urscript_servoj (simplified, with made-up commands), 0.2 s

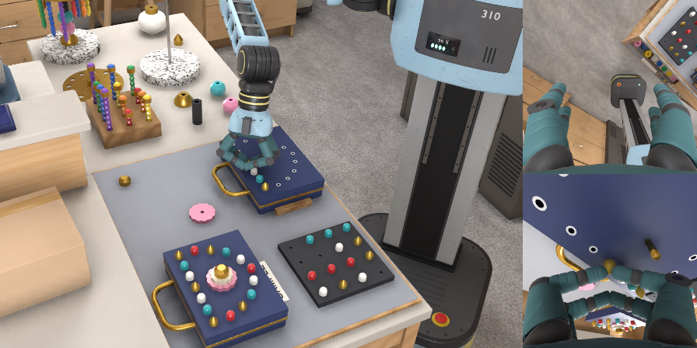R joints 89 81 -100 120 -105 64 120, 465 -318 61, 33 7 -94, -21 98 -1, 4, tips 19 -10 107, 19 10 107, -19 5 107, -19 -5 107. L joints 145 38 -125 83 -51 99 -55, 472 237 343, 0 0 -100, 0 -100 0, 112, tips 19 66 131, 19 -66 131, -19 -66 131, -19 66 131. Torso joints 613. Base. Camera 1408 128 920, -71 -31 -64, -42 90 3
right: servoj([1.5619, 1.4092, -1.7385, 2.0860, -1.8367, 1.1144, 2.0988])
right: rq_move(246)
right: set_thumb([0.019, -0.010, 0.107])
right: set_index([0.019, 0.010, 0.107])
right: set_middle([-0.019, 0.005, 0.107])
right: set_ring([-0.019, -0.005, 0.107])
left: servoj([2.5224, 0.6665, -2.1815, 1.4539, -0.8831, 1.7258, -0.9586])
left: rq_move(0)
left: set_thumb([0.019, 0.066, 0.131])
left: set_index([0.019, -0.066, 0.131])
left: set_middle([-0.019, -0.066, 0.131])
left: set_ring([-0.019, 0.066, 0.131])
set_torso([0.613])
set_base([0.000, 0.000, 0.0000])

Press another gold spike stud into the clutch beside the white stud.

right: servoj([1.5392, 1.4079, -1.7578, 2.0818, -1.8632, 1.0759, 2.1102])
right: rq_move(255)
right: set_thumb([0.019, 0.006, 0.094])
right: set_index([0.019, -0.012, 0.086])
right: set_middle([-0.019, -0.013, 0.087])
right: set_ring([-0.019, 0.014, 0.086])
left: servoj([2.5182, 0.6553, -2.1793, 1.4380, -0.8802, 1.7312, -0.9626])
set_torso([0.611])
set_base([0.000, 0.000, -0.0003])
